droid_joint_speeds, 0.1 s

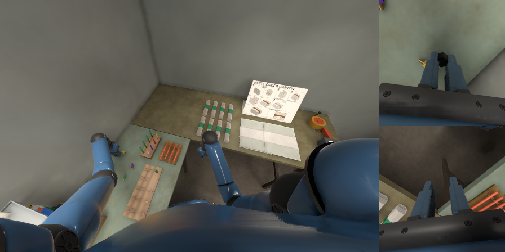R joints -8 -4 115 2 -110 -18, 406 -165 141, 2 3 -100, -45 89 2, 28. L joints 24 31 49 1 -80 -32, 565 429 45, 1 -1 -100, 13 99 -1, 16. Torso joints 785. Base. Camera 104 -13 901, 58 -11 -81, -19 -98 0

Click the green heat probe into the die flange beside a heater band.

[-0.48, -0.06, -0.09, 0.21, 0.34, 0.09, 0.70, -0.16, -0.53, 1.35, 0.20, -0.69, 0.88, 0.92, 0.000, 0.000, 0.000, 0.00]
